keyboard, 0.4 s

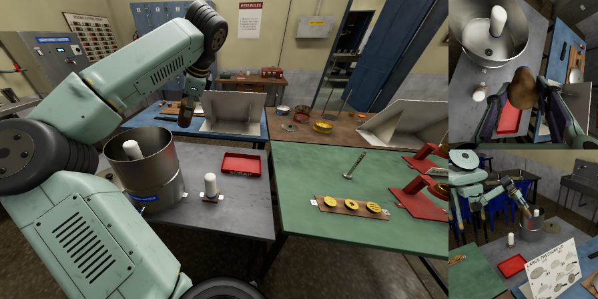R -126 195 503, -36 84 41, -8 -46 88, 48. Base. Camera 608, 0 61 79, 100 0 0

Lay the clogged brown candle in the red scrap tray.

> d71 f40 w43 k2 e13 j10 x9
